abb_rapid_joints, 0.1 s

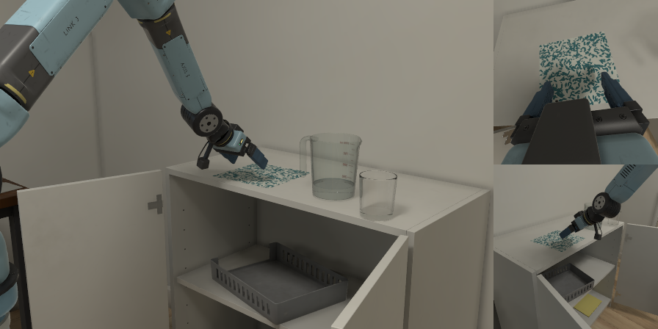R joints 79 43 4 102 34 -17 -28, 324 -815 854, 4 -76 -64, -100 -6 0, 94. Camera -685 247 1205, 67 -70 -24, -72 -69 -1
MoveAbsJ [79.5,43.2,4.0,101.5,33.8,-17.2,-28.4], vmax, fine, tool0;
g_MoveTo 94.0;

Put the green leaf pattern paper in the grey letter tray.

MoveAbsJ [81.3,46.5,6.4,99.1,34.2,-18.8,-30.4], vmax, fine, tool0;
